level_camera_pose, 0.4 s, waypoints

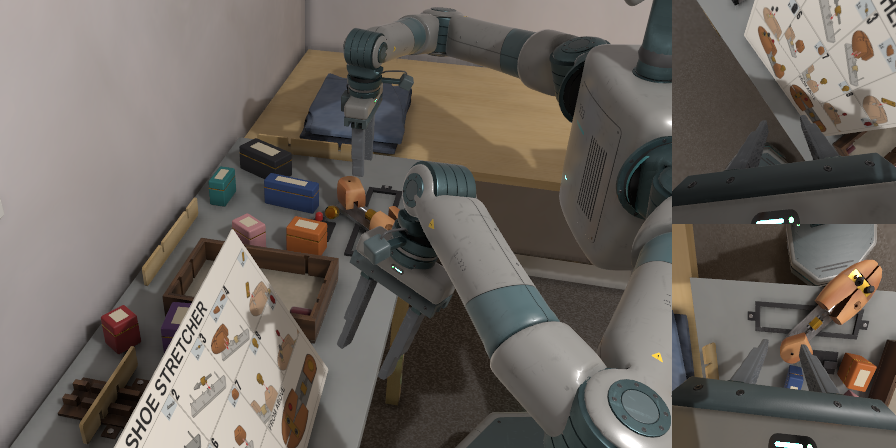R 73 788 1427, 2 100 5, -29 6 -95, 58. L 57 713 759, -29 95 -6, -77 -20 61, 60. Base. Camera 905, 1 55 83, 100 -2 0
R518697607502600505471506405058 L514678440471595494423480561060 B500500500

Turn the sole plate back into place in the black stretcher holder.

R521697600502600501440502420063
